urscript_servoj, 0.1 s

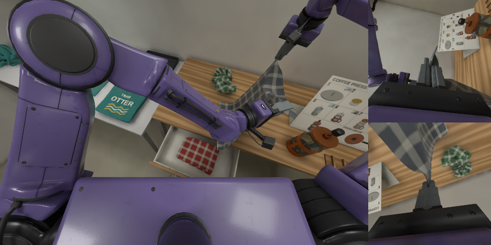R joints 143 45 37 77 90 96 -159, 589 -390 1210, 19 -7 -98, 55 83 5, 3. L joints 133 -14 63 109 -31 56 51, 335 -312 1207, 31 -95 0, 0 0 -100, 6. Torso joints 824. Base. Head 0 62. Camera 114 -1 1521, 47 0 -88, 0 -100 0
servoj([2.4948, 0.7818, 0.6504, 1.3437, 1.5640, 1.6725, -2.7800]) # right
rq_move(248) # right
servoj([2.3172, -0.2496, 1.1008, 1.8973, -0.5446, 0.9704, 0.8814]) # left
rq_move(238) # left
set_torso([0.824])
set_base([0.000, 0.000, 0.0000])
set_head([0.0012, 1.0828])

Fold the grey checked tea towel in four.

servoj([2.4964, 0.7848, 0.6464, 1.3431, 1.5621, 1.6746, -2.7836]) # right
rq_move(243) # right
servoj([2.3000, -0.2490, 1.1090, 1.8924, -0.5407, 0.9668, 0.8605]) # left
rq_move(255) # left
set_base([0.000, 0.000, 0.0002])
